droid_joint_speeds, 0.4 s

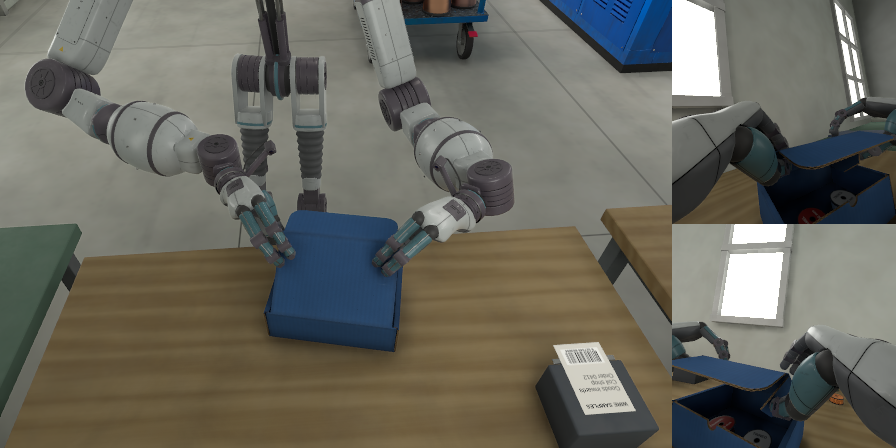R joints 49 29 -76 104 -42 -38 115, 652 153 943, 50 63 -60, 74 6 67, 54, tips 21 21 154, 30 96 155, 6 96 154. L joints 16 18 20 93 93 -62 -47, 664 330 943, 40 -69 -60, -71 18 -68, 1, tips 20 -46 152, 29 -68 153, 7 -68 152. Torso joints 553. Base. Camera 1181 303 1542, -71 -8 -70, -10 99 -1

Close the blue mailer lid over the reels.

[0.07, 0.09, -0.05, 0.04, 0.11, 0.05, -0.11, 0.57, 0.000, 0.000, 0.000, 0.000, 0.000, 0.000, 0.000, 0.000, 0.000, 0.00, 0.00, 0.00, 0.00, 0.00, 0.00, 0.00, 1.00, 0.000, 0.000, 0.000, 0.000, 0.000, 0.000, 0.000, 0.000, 0.000, 0.000, 0.000, 0.000, 0.000]
